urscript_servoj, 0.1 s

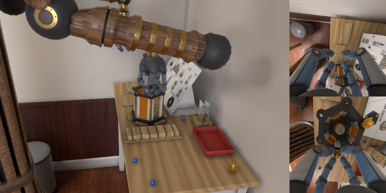R joints 34 78 -98 114 75 -88 144, 576 -52 191, 0 0 -100, 45 -90 0, 28, tips 0 -24 179, 24 -2 178, 2 24 178, -23 2 179. L joints 59 94 -95 103 92 -84 -112, 678 347 300, 0 -1 -100, 92 40 0, 39, tips 0 29 179, 29 0 179, 0 -29 179, -29 0 178. Torso joints 406. Camera -122 -893 694, 55 71 -44, 80 -60 3
servoj([0.6015, 1.3558, -1.7104, 1.9879, 1.3116, -1.5302, 2.5161]) # right
rq_move(218) # right
set_thumb([0.000, -0.024, 0.179]) # right
set_index([0.024, -0.002, 0.178]) # right
set_middle([0.002, 0.024, 0.178]) # right
set_ring([-0.023, 0.002, 0.179]) # right
servoj([1.0292, 1.6331, -1.6629, 1.8012, 1.6084, -1.4574, -1.9633]) # left
rq_move(204) # left
set_thumb([0.000, 0.029, 0.179]) # left
set_index([0.029, 0.000, 0.179]) # left
set_middle([0.000, -0.029, 0.179]) # left
set_ring([-0.029, 0.000, 0.178]) # left
set_torso([0.406])

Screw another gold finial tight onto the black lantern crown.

servoj([0.6145, 1.4012, -1.6660, 2.0136, 1.3717, -1.5567, 2.4918]) # right
rq_move(202) # right
set_thumb([0.000, -0.031, 0.178]) # right
set_index([0.029, -0.001, 0.179]) # right
set_middle([0.000, 0.030, 0.179]) # right
set_ring([-0.030, 0.000, 0.179]) # right
servoj([1.0296, 1.6350, -1.6610, 1.8023, 1.6104, -1.4588, -1.9627]) # left
set_thumb([0.000, 0.030, 0.178]) # left
set_index([0.030, -0.001, 0.178]) # left
set_middle([-0.001, -0.029, 0.178]) # left
set_ring([-0.030, 0.000, 0.178]) # left
set_torso([0.405])
